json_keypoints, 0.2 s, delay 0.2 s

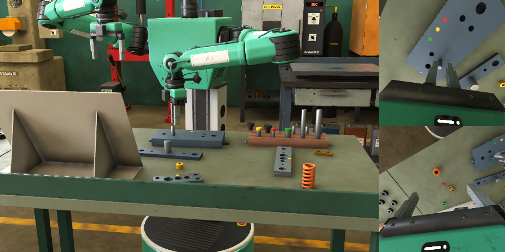R 484 -133 307, 0 0 -100, 0 100 0, 110. L 471 132 85, 1 -1 -100, 69 72 0, 20. Base. Camera 1781 804 474, -87 -41 -27, -42 91 -2
{"right": {"points": [483.9, -133.0, 427.2, 483.5, -198.0, 307.2, 483.6, -68.0, 307.2]}, "left": {"points": [470.2, 132.9, 205.2, 484.9, 146.5, 85.2, 457.4, 118.0, 85.2]}, "base": [0.0, 0.0, 0.000]}

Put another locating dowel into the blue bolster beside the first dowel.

{"right": {"points": [483.5, -132.1, 427.2, 483.3, -197.1, 307.2, 483.4, -67.1, 307.1]}, "left": {"points": [435.1, 212.2, 214.2, 448.3, 230.6, 94.1, 422.2, 193.3, 94.2]}}
